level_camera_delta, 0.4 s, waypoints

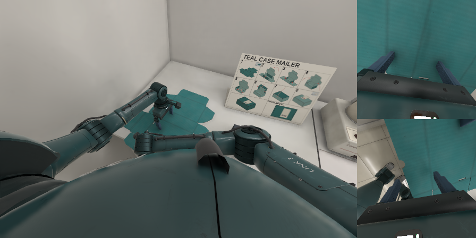R -82 582 213, 10 98 18, 47 -21 86, 85. L -72 602 433, 7 100 -4, -48 0 -88, 110. Base. Head 11 54. Camera 1377, 0 81 59, 100 0 0

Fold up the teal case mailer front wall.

R500500503500500500500 L500507500500500499500 B500500500
